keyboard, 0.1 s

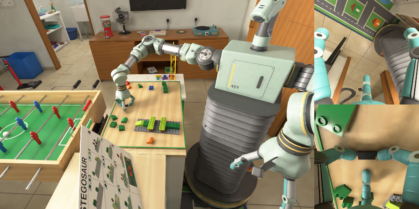R -241 699 859, 0 100 0, 91 0 -42, 44, tips 0 -30 133, 26 15 132, -26 14 132. L 271 447 221, 0 100 0, -84 0 54, 142, tips 0 82 147, 71 -41 147, -71 -41 147. Base. Camera 708, -3 62 78, 100 5 0

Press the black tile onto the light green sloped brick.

R> middle 1 1 0
